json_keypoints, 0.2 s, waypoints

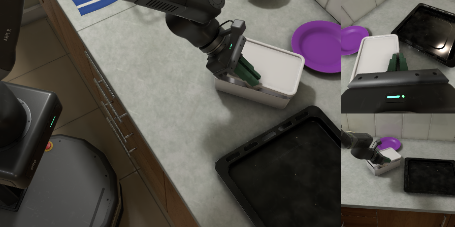R 666 213 94, 77 -14 -62, -13 -99 6, 7. Camera 621 -357 901, -13 47 -87, 97 24 -2
{"arm": {"points": [574.0, 230.4, 169.1, 668.1, 226.9, 93.5, 664.5, 200.0, 95.1]}}

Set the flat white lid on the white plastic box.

{"arm": {"points": [573.5, 230.0, 162.7, 667.5, 223.6, 87.8, 664.9, 203.8, 88.8]}}
